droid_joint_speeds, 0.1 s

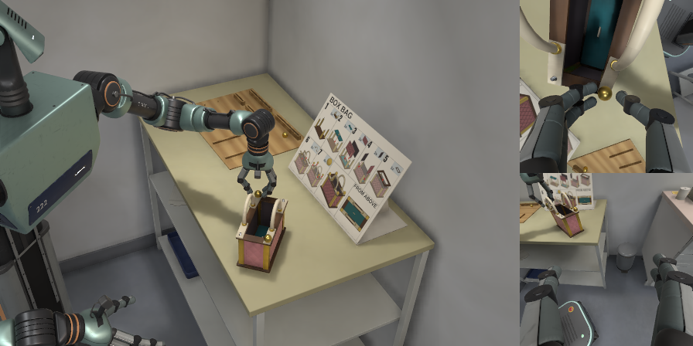R joints -21 46 137 70 -48 60, 411 -152 216, 50 71 -50, 82 -58 0, 126, tips 0 -75 146, 12 74 147, -12 74 147. L joints 7 50 106 53 -107 32, 431 441 142, 0 0 -100, -94 -33 0, 26, tips 0 22 146, 12 -21 146, -12 -21 147. Torso joints 804. Base. Camera 935 -774 1251, -30 73 -62, 92 39 1

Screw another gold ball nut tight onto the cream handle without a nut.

[0.00, 0.00, 0.00, 0.00, -0.01, 0.00, 0.00, 0.000, 0.000, 0.000, 0.000, 0.000, 0.000, 0.000, 0.000, 0.000, -0.01, -0.03, -0.02, -0.03, 0.01, -0.02, 0.79, 0.000, 0.000, 0.000, 0.000, 0.000, 0.000, 0.000, 0.000, 0.000, 0.000, 0.000, 0.000, 0.00]
